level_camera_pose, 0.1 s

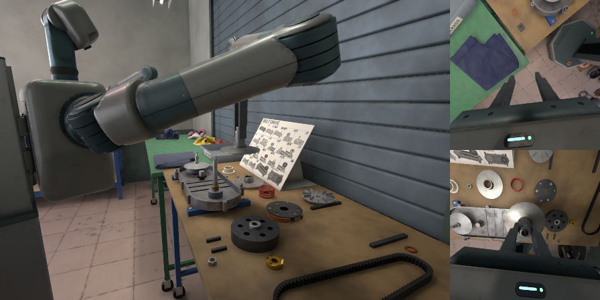R 49 110 746, 1 100 0, 27 0 -96, 34. L -387 123 1224, 0 100 0, -17 0 -99, 56. Base. Camera 1188, 0 21 98, 100 1 0
R512527437501600500527500404034 L403531556500600500483500401056 B500500500

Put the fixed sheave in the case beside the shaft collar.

R498522441500600500532500405023
